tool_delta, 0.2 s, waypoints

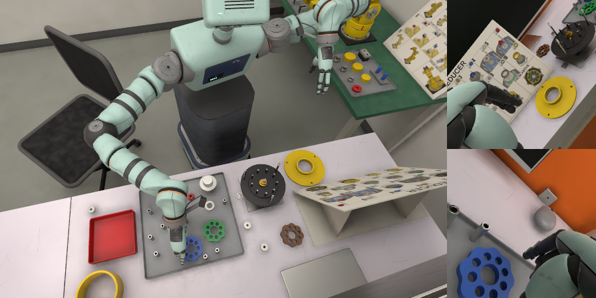R -117 787 119, 0 100 0, 0 0 -100, 59, tips 13 -10 103, 13 86 105, 5 36 62. L 314 591 612, 0 100 0, -12 0 99, 81, tips 13 10 103, 18 -89 104, 3 -90 105. Base. Camera 832, 0 86 50, 100 -1 0

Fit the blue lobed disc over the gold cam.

R504500501499499518499t500500500i500502499m500500500 L500500500
